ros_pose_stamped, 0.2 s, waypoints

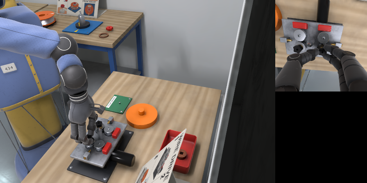R 799 51 120, 0 -1 -100, 55 -84 1, 10, tips 0 -16 176, 15 17 178, -15 16 177. Base. Camera 1440 -158 809, -65 45 -61, 61 79 -6
pose: {position: {x: 0.7991, y: 0.0511, z: 0.1205}, orientation: {x: 0.958, y: 0.286, z: -0.002, w: 0.004}}
gripper: {position: 0.0101}
thumb: {thumb_x: 0.0000, thumb_y: -0.0160, thumb_z: 0.1764}
index: {index_x: 0.0152, index_y: 0.0168, index_z: 0.1778}
middle: {middle_x: -0.0152, middle_y: 0.0164, middle_z: 0.1775}
base: {forward: 0.0000, left: 0.0000, turn_left: 0.000}

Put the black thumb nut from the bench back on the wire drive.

pose: {position: {x: 0.7994, y: 0.0510, z: 0.1192}, orientation: {x: 0.965, y: 0.261, z: -0.003, w: 0.003}}
gripper: {position: 0.0000}
thumb: {thumb_x: 0.0000, thumb_y: -0.0025, thumb_z: 0.1710}
index: {index_x: 0.0152, index_y: 0.0071, index_z: 0.1743}
middle: {middle_x: -0.0152, middle_y: 0.0069, middle_z: 0.1740}
